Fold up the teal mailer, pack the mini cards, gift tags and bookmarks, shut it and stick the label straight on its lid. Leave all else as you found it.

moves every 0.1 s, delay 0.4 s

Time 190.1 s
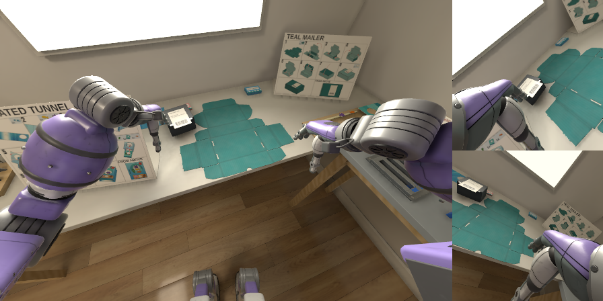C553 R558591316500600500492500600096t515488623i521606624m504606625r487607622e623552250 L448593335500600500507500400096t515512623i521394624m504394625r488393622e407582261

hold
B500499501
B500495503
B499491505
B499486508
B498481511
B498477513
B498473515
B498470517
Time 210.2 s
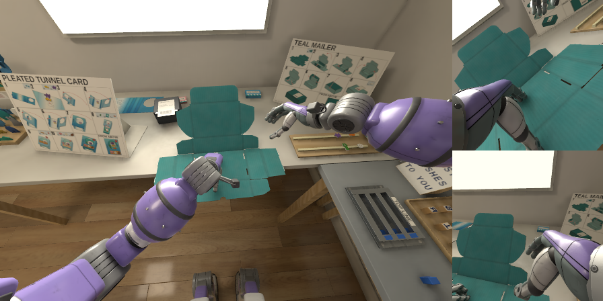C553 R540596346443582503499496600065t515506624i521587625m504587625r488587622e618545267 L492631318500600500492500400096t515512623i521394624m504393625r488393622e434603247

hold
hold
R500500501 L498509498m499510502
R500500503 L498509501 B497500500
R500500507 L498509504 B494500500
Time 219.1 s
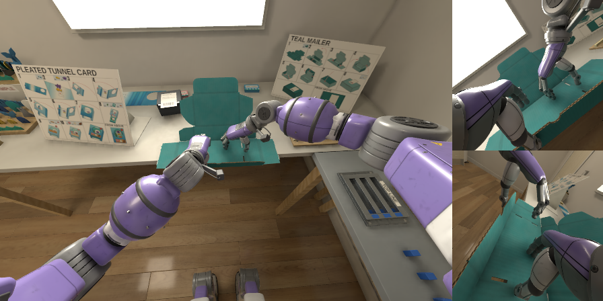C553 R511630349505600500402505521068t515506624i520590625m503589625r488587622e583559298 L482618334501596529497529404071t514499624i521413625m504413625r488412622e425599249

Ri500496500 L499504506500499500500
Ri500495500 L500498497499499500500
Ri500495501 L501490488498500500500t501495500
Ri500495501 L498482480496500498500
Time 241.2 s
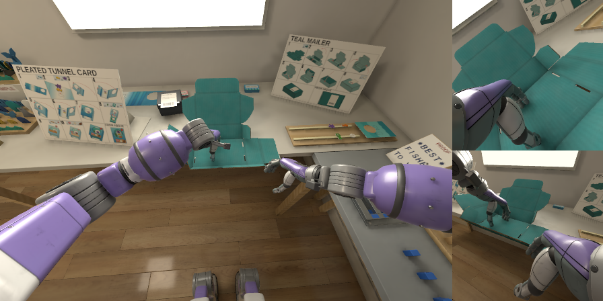C553 R541627313454588491481500598065t515506624i521586625m504587626r488587622e622550255 L489630345499600495485495401064t515493624i520413625m504415625r488413622e425581278

R466495500
R469501494 Lm500483502
R475505495i501502500
R491504509 Li501502501
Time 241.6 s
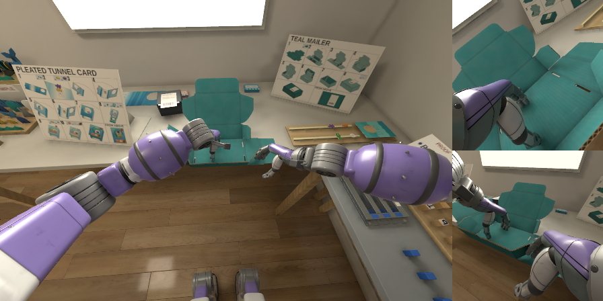C553 R530621324454588491481500598065t515506624i521586625m504587626r488587622e616554267 L489630345499600495485495401064t515493624i520414625m504415625r488413622e425581278

R509499530 Lm500483502
R525496534502501500500
R536499520505502499500i500499500 Li501501500m500483501
R544505501508503497500
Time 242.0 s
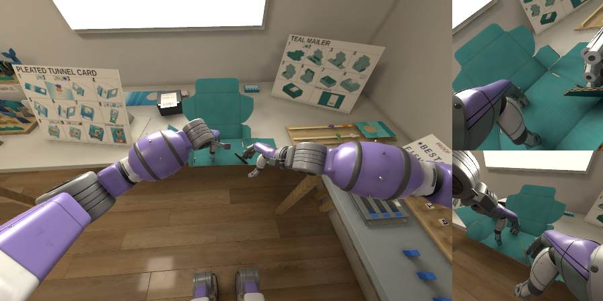C553 R520621322454588491481500598066t515506624i521587625m504587626r488587622e612560270 L489630345499600495485495401064t515493624i520415625m504414625r488413622e425581278

R546509488510504497500 Li501500500m500483501
R539512483511506495500 Li501500500
R520513485511507493500 Li501500500
R505513489512509492500e499516485 Li501500500
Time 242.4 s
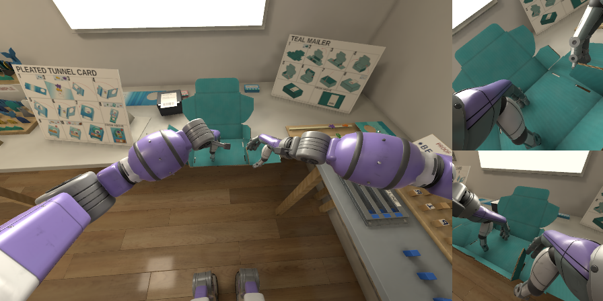C553 R528620332455589494482497598066t515506624i521588625m504587626r488587622e614556270 L489630345500600495485495401064t515493624i521416626m504414625r488413622e425581277

R496513491514511492500e493524491
R493513492514511492500 Li501499500m500486502
R492514492514511492500
R492514492514511491500
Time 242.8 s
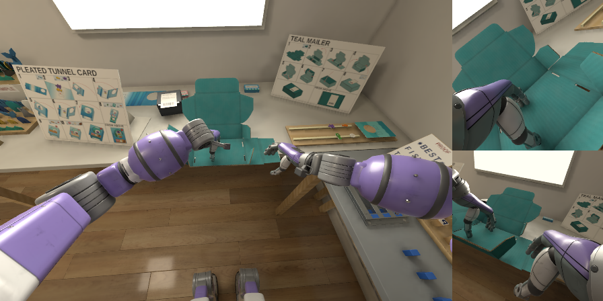C553 R543624327461592512489483598066t515506624i521587625m504587626r488587622e620555256 L489630345499600495485495401065t515493624i521414625m504411625r488413622e425582278

R493514492514511491500 Lm500487502
R493514492513511491500
R493514493513511491500 Li500499500
R493515493513511491500 Li500498501m500488503
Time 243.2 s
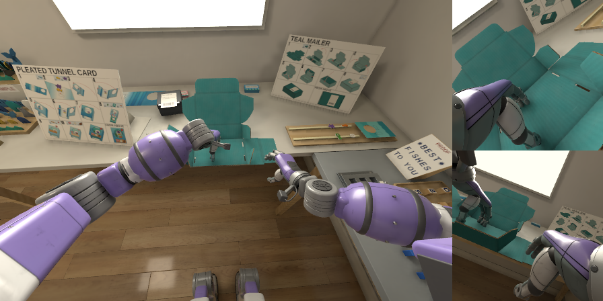C553 R542629323475590535501464593066t515506624i521587625m504587626r488587622e616567253 L489630345499600495485495401065t515493624i521414625m504411625r488413622e425582278

R492515492513511491500e470531493
R493514493512510492500e471527495
R494512495511508493500 Lm500488502
R496509497507506495500 Li500497499m500489502
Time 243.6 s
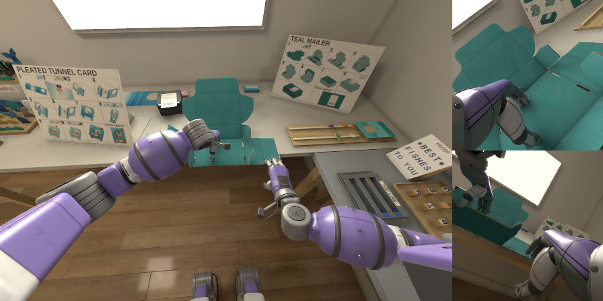C553 R540634320494583555510446583066t515506624i521587625m504587626r488587622e607582249 L489630345499600495485495401065t515493624i521414625m504411625r488413622e425582278

hold
hold
Li500500499m500489502
Li500501500
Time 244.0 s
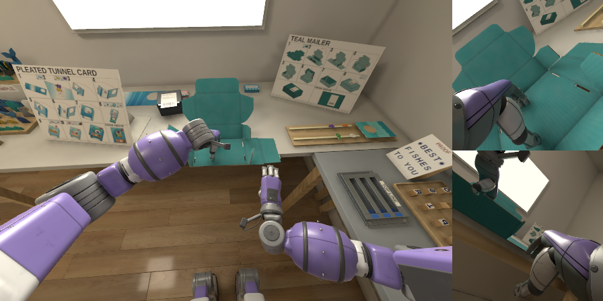C553 R537639317512572569514430570066t515506624i521587625m504587626r488587622e595593246 L489630345499600496485496401065t515493624i521415626m504412626r488413622e425581278

R499507504 Lm500489502
R499520509
R498526516
R498523522 Lm500490502
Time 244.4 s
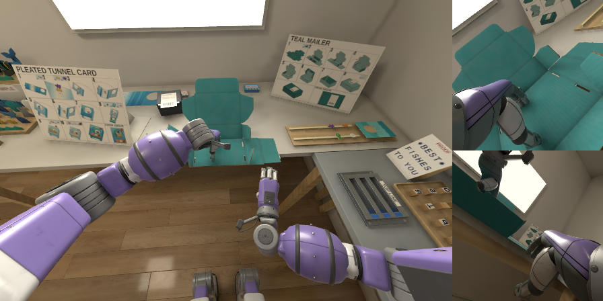C553 R537640317515570570514428568066t515506624i521587625m504587626r488587622e593595245 L489630345499600496485495401066t515493624i521412625m504412625r488413622e425581278

R499512523500499501500
R501499519499496502500
R503487512498492503500e519486509
R506478507498489505500e530478507 Li500501500
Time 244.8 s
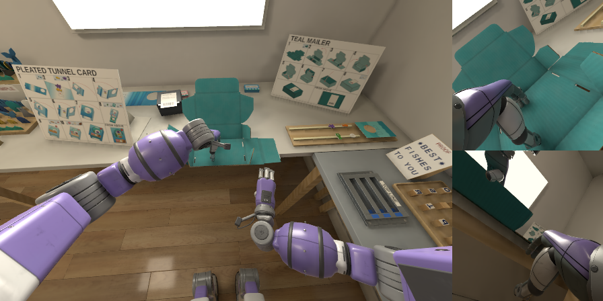C553 R536648321515569570514428568066t515506624i521587625m504587626r488587622e589597246 L489630345499600495485495401066t515493624i521413625m504412625r488413622e425581278

R506475504497488506500 Lm501492503
R503474502495487507500 Li500502500m501493503
R500474502493486509500 Lm501494503
R498476501492486510500i500504500
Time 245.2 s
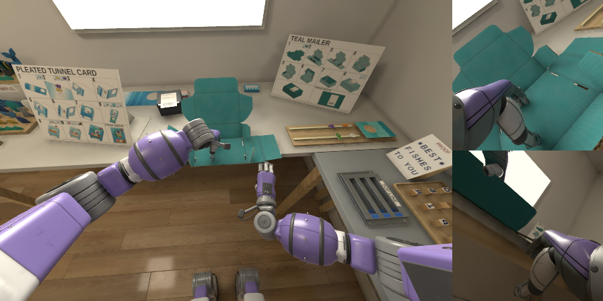C553 R537646328507571570512429570065t515506624i521587625m503586626r488587622e590595250 L489630345499600496485495401067t515493624i521412625m504410625r488413622e425581278

R496478502490487510500i500505500 Lm501496503
R493479502489487509500i500506500 Lm501497503
R491480502488487509500 Lm501498503
R489482502486488508500i500505499
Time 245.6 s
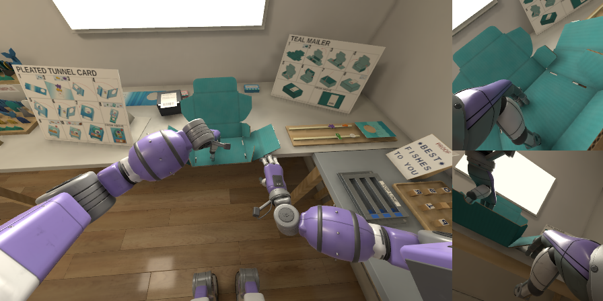C553 R537636327486576564505436577064t515506624i521583626m504587626r488587622e603584251 L489630346499600496485496401067t515493624i521414625m504409625r488413622e425581278

R488484503485489506500i500504499 Lm501499503
R486486503484490504500i501503499 L498514496m501499503
R485488504484491501500 Lm501500503
R483490505484491498500e498480529 Lm500501502
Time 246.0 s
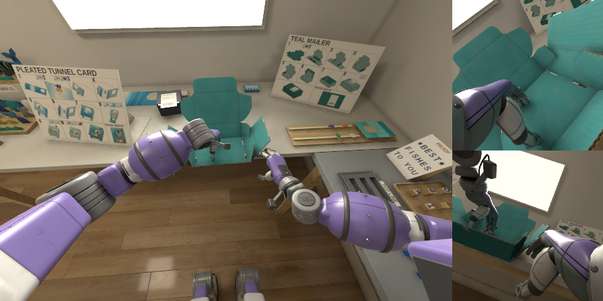C553 R533628327466582546498450587065t515506624i520587626m504587626r488587622e612573253 L489630346499600496485496401067t515493624i521414625m504410625r488413622e425581277

R482492505484492495500
R481495504486492492500 Lm500501502
R482498501489493491500i503502501 Lm501502502
R487500500493495494500
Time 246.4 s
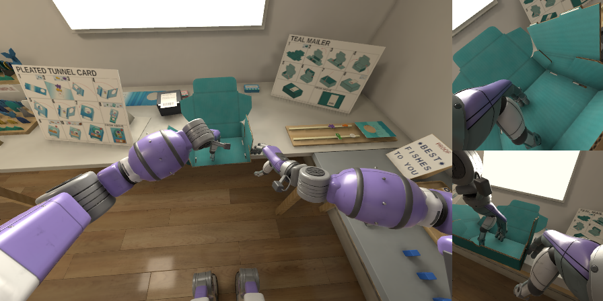C553 R527623327458588522487470595066t515506624i520588625m504587626r488587622e615564260 L489630346499600496485496401066t515493624i521414625m504410626r488413622e425581277

R492499498495500496500 Lm501503503
R496496496496507496500
R497492493496512494500i504501500
R499491492495515493500i504500500 Lm501503502
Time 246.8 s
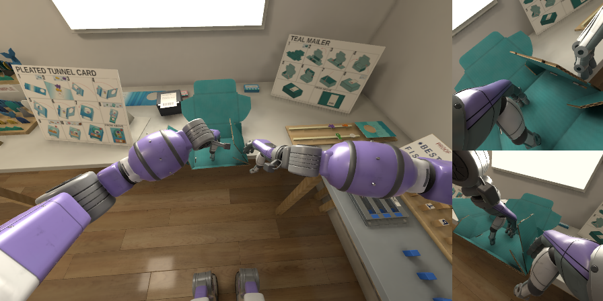C553 R522620327467594503477489597066t515506624i519587625m504587626r488587622e611558272 L489630346499600496485496401066t515493624i521414625m504411625r488413622e425581277

R498491490495517493500i503498500
R497493489496517492500e482507517 Li500499500m500504502
R496493487497517491500i501497500
R495495485498518491500 Lm500504502
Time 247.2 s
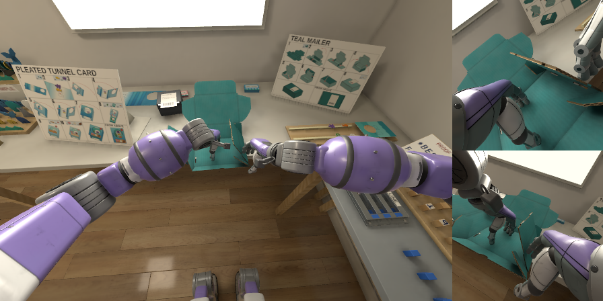C553 R521617325473596501488496599067t515506624i521590625m504587626r488587622e608559276 L489630346499600496485496401066t515493624i521414625m504411626r488413622e425581277

R495497486499516492500i499498500
R496498488499514493500 Lm501505502
R498498493499510495500i498499500
hold
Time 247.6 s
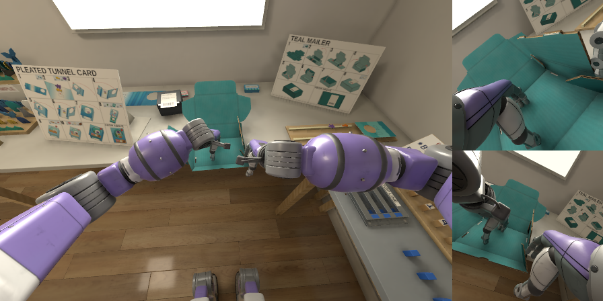C553 R520614320484599501512501599066t515506624i523588625m504587626r488587622e601562282 L489630346499600496485496401066t515493624i521413625m504412625r488413622e425581277

R500501500 Lm500506502
hold
hold
hold
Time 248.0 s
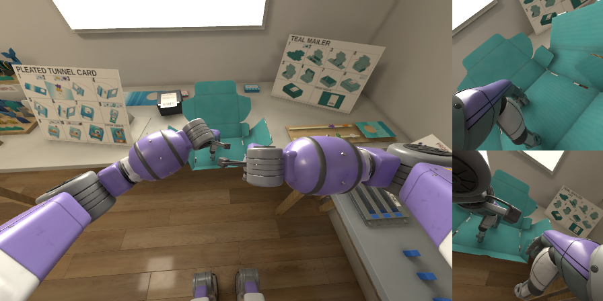C553 R519613316493600502529500596065t515506624i522586625m504587626r488587622e592567287 L489630346499600496485496401066t515493624i521413625m504412625r488413622e425581277

hold
R499501500 Lm501507502
hold
hold
hold
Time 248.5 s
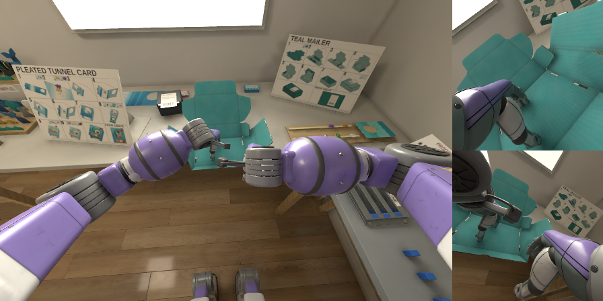C553 R519613315493600502529500596065t515506624i521586625m504587626r488587622e591567288 L489630346499600496485496401066t515493624i521413625m504412625r488413622e425581277

R500500500 L499514494m500507502 B501499501
R500500497500501500500 L499514492495501501500 B503497504
R501501494500502500500 L500514489495502501500m500508502 B505495507
R501501492500502500500 L501514488494502501500 B507493510
R500501492500502500500 L501514487494502501500 B508492512
R500501491499502500500e497502502 L501514486494502501500m501508501 B508491513
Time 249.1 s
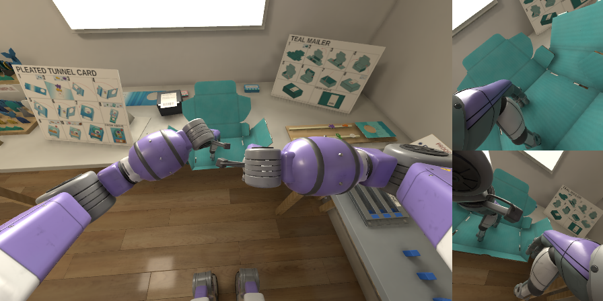C553 R519613315493600502529500596065t515506624i521586625m504587626r488587622e591568288 L489630346499600496485496401066t515493624i521413625m504412625r488413622e425581277

R500501492499502500500e497501502 L500514487494502501500 B507492511
R500500495 L499514489 B505495507
hold
hold
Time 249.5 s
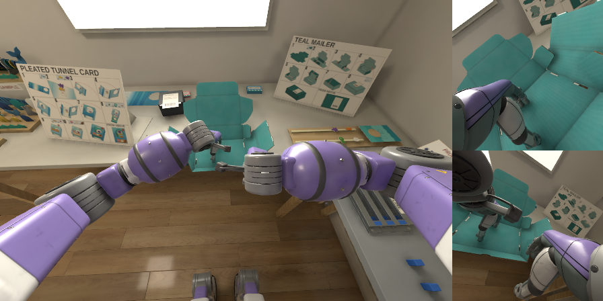C553 R519613312493600503532500595065t515506624i521586625m504587626r488587622e590569287 L490630344499600496482496402065t515493624i521413625m504412625r488413622e425582277

hold
hold
Li500501501m500503502
L498513496495500501500i500502501m500499502
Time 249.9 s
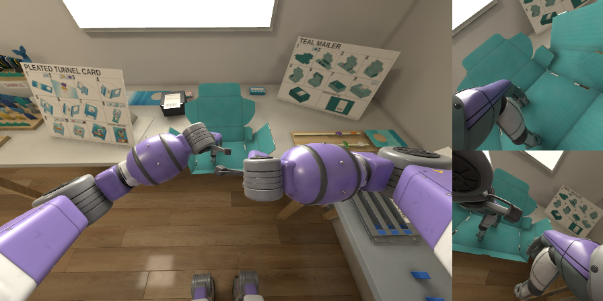C553 R519613309493600502533501594065t515506624i521586625m504587626r488587622e589569287 L490630341499600496480496402065t515493624i521413625m504413625r488413622e424582276

Lm499498502
Lm499496502
Li500502500m499495501
Lm500493501
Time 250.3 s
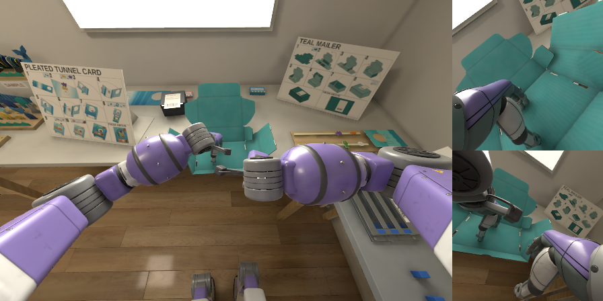C553 R519613309493600502533500594065t515506624i521586625m504587626r488587622e589569287 L491630341499600496480496402062t515493624i521412625m505420625r488413622e424582276

Lm500492501
R498497504500498500500t500495500i500505500m500505500r500505500 L500502501500500500500i501503501m500491502
R495492509500494499500i500506500r500506500 L500504502i501504501m500490502
R493484516500490499500 L500507502m500490501
R492477522500485500500 L499510500i500499500
R498473530501483503500 L499512499m499491501
R508471538502484506500m500501500 L499512499m499491501
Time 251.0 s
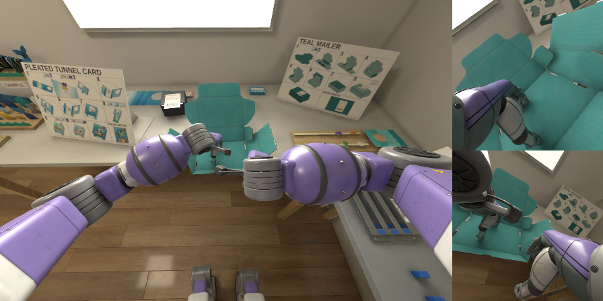C553 R519612309493600502532500595067t515506624i521587625m504588626r488588622e589569288 L491630341500600497480497402063t515493624i521412625m504418625r488413622e423582275

R515472543502486509500e536469485 Li500498499m500491501
R517475545503488511500 Li500497499m500491501
R514482549503491511500
R509493553501496511500 Li500496500m500491502
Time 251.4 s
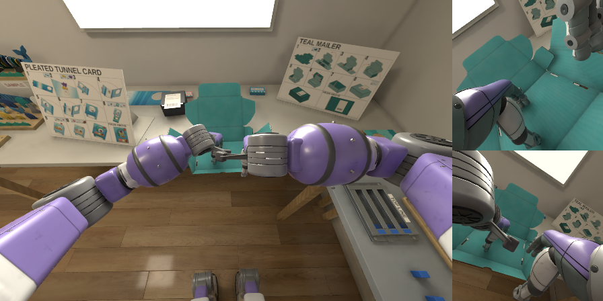C553 R516603318492600501514500599075t515502624i521592625m504592626r488593622e593562290 L491630342500600498479498402063t515493624i521415626m504415625r488413622e424583275

R505502556500500511500 Lm500491502
R504507558500502511500e490503509 Lm500491502
R503509559500503511500e485504513 Li501496501
R503509559500503510500e481505515 Lm501490503
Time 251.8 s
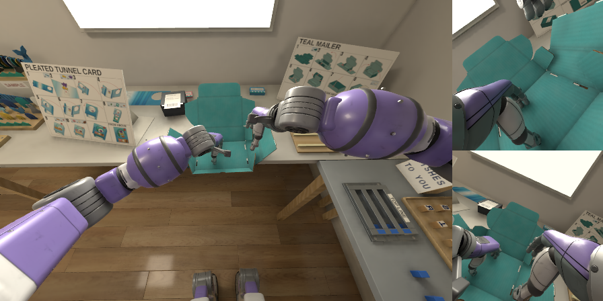C553 R522593337478598502496497600076t515501624i521592625m504592626r488593622e604552285 L491631342500600499480499402064t515493624i521415625m504414624r488413622e424583275

R502510558500503510500e477507517 Li501495501
R502510557500503511500e474507518
R503513553499504512500e471508517
R504514547497506514500e470509515
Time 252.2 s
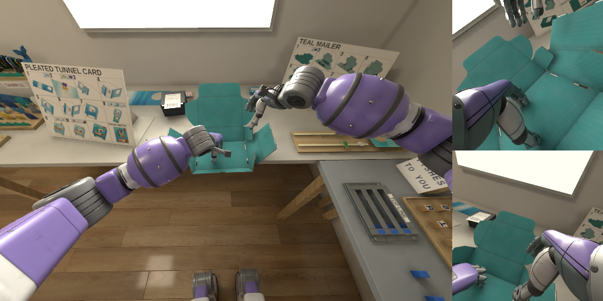C553 R523594360464593502497497600076t515501624i521592625m504592626r488593622e601552288 L491630342500600499479499402064t515493624i521415625m504414624r488413622e424583275

R502518542496508515500e466511515 Li500495500m500490502
R500522539495508513500
R493523532496506510500 Lm500489502
R482521520498504506500 Li500495499
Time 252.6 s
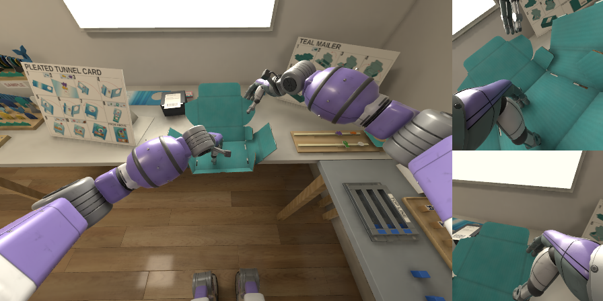C553 R523596383449586503501498600076t515501624i521592625m504592626r488593622e590554295 L491630342500600499480499402064t515493624i521414626m504414625r488413622e424583275

R477515510499502502500
R479508504 Li500495499
R485503502 Li500502500
R493502501 Li500504500m500488502
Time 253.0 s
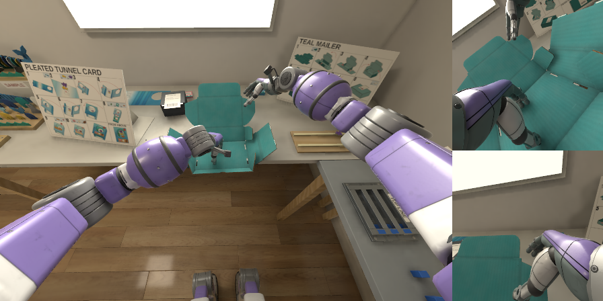C553 R522603398434575503510505599076t515501624i521592625m504592626r488593622e573558302 L491630342500600499480499402064t515493624i521414626m504414625r488413622e424583275

R498502501
Lm500487502
hold
hold
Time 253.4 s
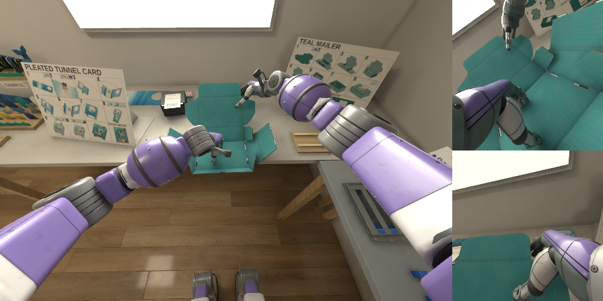C553 R514606401433574504512506599076t515501624i521592625m504592626r488593622e565559304 L491630342500600499480499402066t515493624i521409625m504414625r488413622e424583275

hold
R500502501 Lm501487502
Lm501486502
hold
Li500501501
R500502502
R500500501
R501492495501498499500 Lm500486502
R503483487503496497500
R504474478504493495500
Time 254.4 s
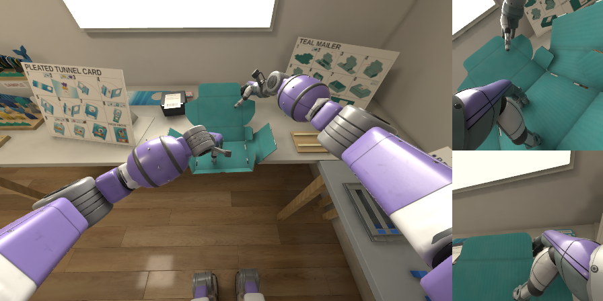C553 R513606400433574504512506599076t515501624i521592625m504592626r488593622e564559304 L491630342500600499480499402065t515493624i521413625m504414625r488413622e424583275

R503469472505492494500e542486489 Lm500490502
R504467470504491494500 Lm500493502
R504472470503491495500 Li499500499m501495502
R504476470501491495500 Lm501497502
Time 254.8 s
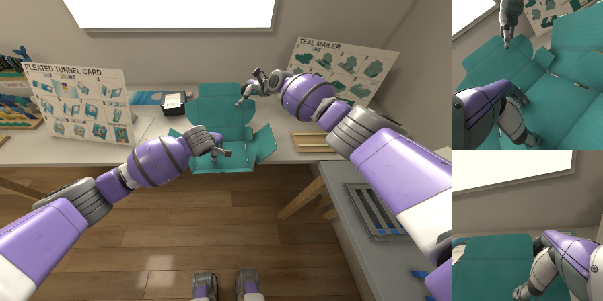C553 R514602398435576504509503600076t515501624i521592625m504592626r488593622e571559302 L491630342500600499480499402066t515493624i521414626m504410625r488413622e424583275

R504478470500491495500 Lm501499502
R504481469500492494500 Li500499500m501500502
R503484468500492494500 Lm501501502
R503487468500491494500 Lm501502502
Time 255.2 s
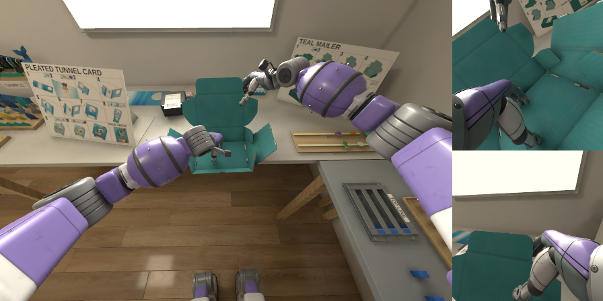C553 R516590385441581502498496600076t515501624i521592625m504592626r488593622e587553298 L491630342500600500480500402068t515493624i521414626m503406625r488413622e424583275

R503489468500491494500i499500500e518489489 Li501500500m501504502
R500491472501493493500e513488493 Lm501505502
R494493478500494492500 Lm501505502
R485494487500496489500 Lm501507502
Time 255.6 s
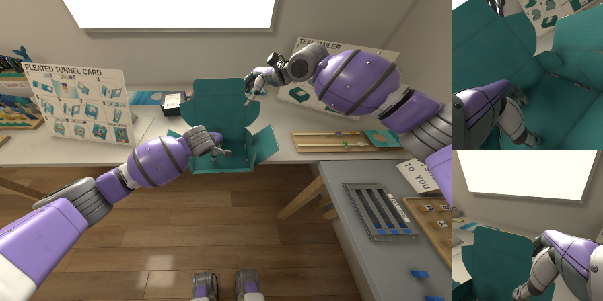C553 R518582371448586496486496599076t515501624i521592625m504592626r488593622e596549293 L491630342500600500480500402068t515493624i520413625m504407625r488413622e424583275

R479495495501498487500 Lm501508502
R475495499502498486500 Lm501508502
R476496501502498487500i501499501 Lm501509501
R475496502503497488500 Lm501510501
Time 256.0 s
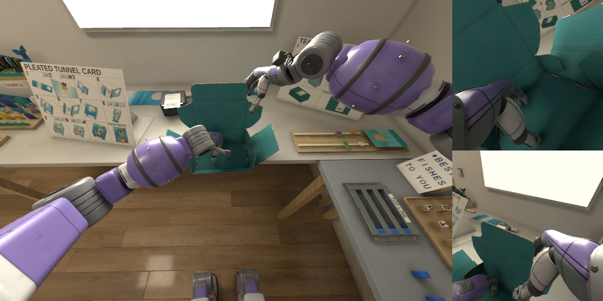C553 R518577358458591493476497597076t515501624i520593625m504592626r488593622e601544290 L491630342500600500480500402068t515493624i521413625m504407625r488413622e424583275

R474497503503497488500 Lm501511501
R474497503503497488500i501499500
R474497502504496489500 Lm501512501
R478497502503496491500i500500499 Lm500513501
